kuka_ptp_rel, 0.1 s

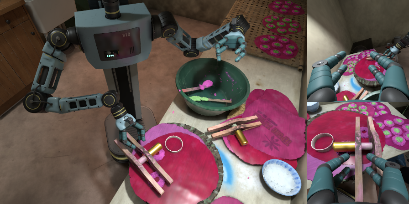R joints 47 38 -75 123 -164 71 -33, 473 -24 144, 66 29 -69, 43 -90 3, 37, tips 19 -26 131, 19 27 131, -19 27 131, -19 -27 131. L joints -17 36 68 121 122 -82 33, 359 399 433, 74 -67 -7, -66 -69 -30, 53, tips 19 35 131, 19 -34 131, -19 -34 131, -19 35 131. Torso joints 686. Camera 879 -62 917, -60 18 -78, 29 96 -1

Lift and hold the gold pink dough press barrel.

R: PTP_REL {A1 1.08, A2 -0.48, A3 -1.18, A4 -1.40, A5 0.14, A6 -0.95, A7 0.64}
R: GRIP(28.2)
R: SET_thumb({thumb_x 0.0, thumb_y 1.6, thumb_z 0.0})
R: SET_index({index_x 0.0, index_y -1.5, index_z 0.0})
R: SET_middle({middle_x 0.0, middle_y -1.4, middle_z 0.0})
R: SET_ring({ring_x 0.0, ring_y 1.4, ring_z 0.0})
L: PTP_REL {A1 0.02, A2 0.09, A3 0.03, A4 -0.01, A5 0.03, A6 0.02, A7 0.09}
